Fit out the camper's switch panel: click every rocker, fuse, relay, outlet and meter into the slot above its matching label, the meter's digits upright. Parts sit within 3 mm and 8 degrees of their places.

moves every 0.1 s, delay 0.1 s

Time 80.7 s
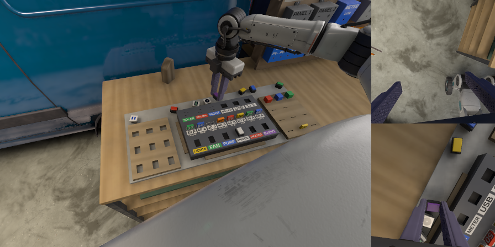C553 R531613369500600500556500417028e592541323 L378559246500600500577500564128e374523177 E472553

R527475472500507500500
R532485467499508500500
R534493465499508500500
R534498464499509500500
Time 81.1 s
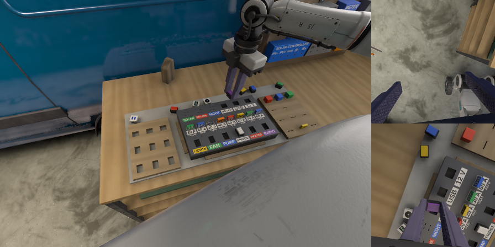C553 R543603356500600501546501411028e608537312 L378559246500600500577500564128e374523177 E472553

R534500464499509500500
R534501465499508500500
R533504466499508500500
R530508468499508500500
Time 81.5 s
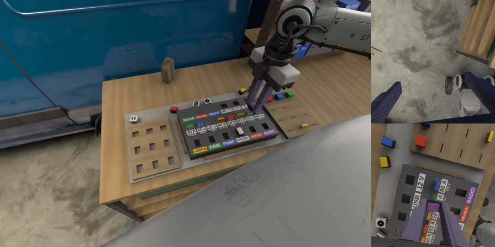C553 R558603340500600501534501406028e622533294 L378559246500600500577500564128e374523177 E472553

R521512478499506499500
R511514489
R504510496499501500500
R501503499
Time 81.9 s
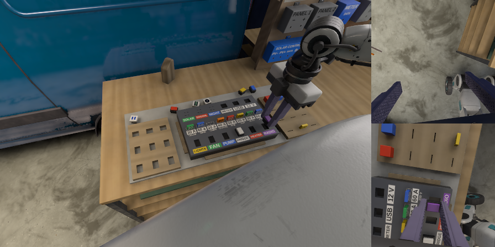C553 R566608332500600500528500404028e626531287 L378559246500600500577500564128e374523177 E472553

hold
hold
R500503500
R500507500
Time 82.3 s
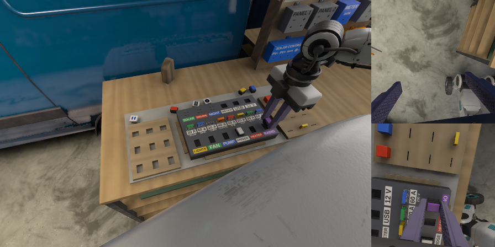C553 R566609332500600500527500404028e626531287 L378559246500600500577500564128e374523177 E472553

R499509500
R499508500
R500508500
R500510500
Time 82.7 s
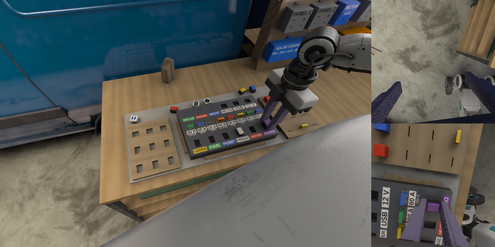C553 R566612332500600500527500404028e625531288 L378559246500600500577500564128e374523178 E472554

R500514500
R500517500
R500516500
hold
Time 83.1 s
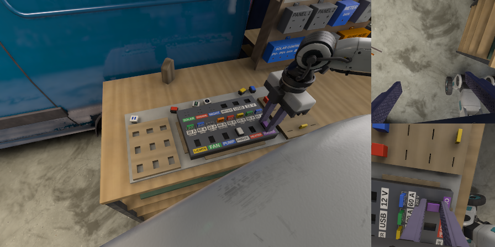C553 R566614333500600500527500404028e625531289 L378559246500600500577500564128e374523178 E472553

hold
R500506500
R500500500
R500499500
hold
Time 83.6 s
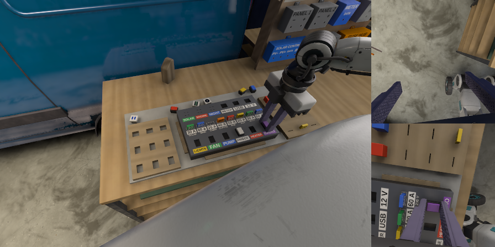C553 R566613332500600500527500404028e625531287 L378559246500600500577500564128e374523177 E472554

hold
hold
R500498500500500500513
hold
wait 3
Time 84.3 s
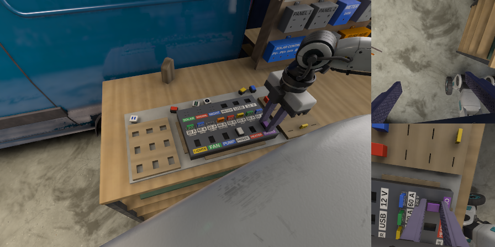C553 R566613332500600500527500404033e625531287 L378559246500600500577500564128e374523177 E472553

R500500500
R504496500
R510488500e505500491
R521485502500500500480e507500483
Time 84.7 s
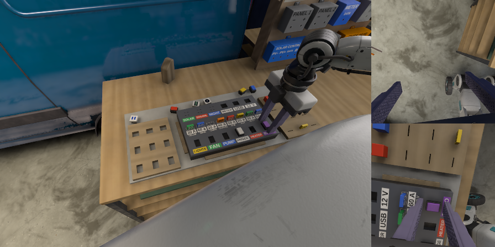C553 R568612332500600500527500404041e626531285 L378559246500600500577500564128e374523177 E472554

R535488503
R544494503
R547498503
R547502504
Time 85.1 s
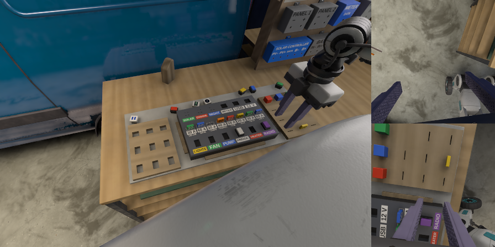C553 R584607333499600500527500404023e630528273 L378559246500600500577500564128e374523177 E472553

R544506504
R535510503
R521514501e501502495
R509512500
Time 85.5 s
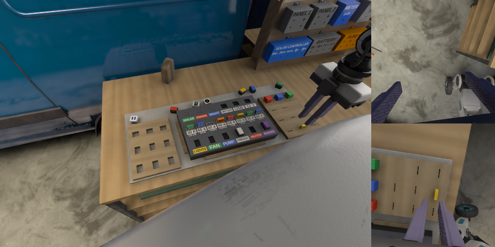C553 R601611335499600500527500404021e631527268 L378559246500600500577500564128e374523177 E472553

R503506501
hold
hold
hold
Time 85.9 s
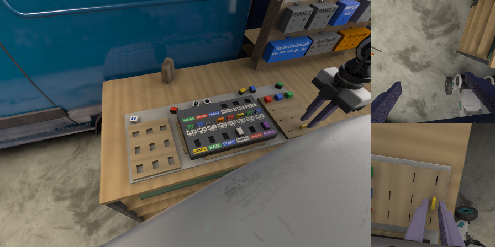C553 R602613335500600500527500404021e631528268 L378559246500600500577500564128e374523177 E472553

R499507499
R500514499
R500514499
R500509500
